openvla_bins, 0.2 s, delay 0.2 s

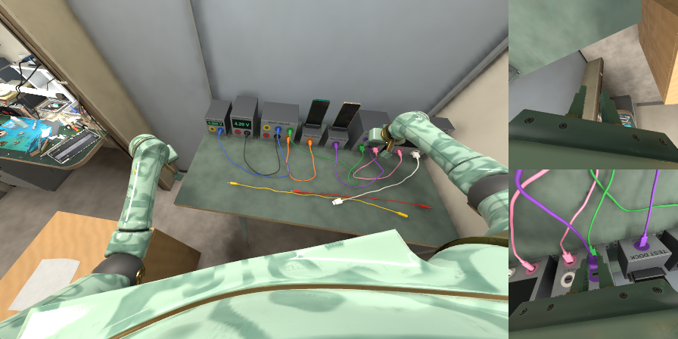R 499 -106 733, 6 16 98, -99 -13 8, 16. L -342 -15 643, -32 16 93, -75 56 -35, 26. Base. Head -11 57. Camera 654, 0 -55 -84

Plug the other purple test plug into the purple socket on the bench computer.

129 127 128 129 129 128 0 128 128 128 128 128 128 60 128 128 128 128 128
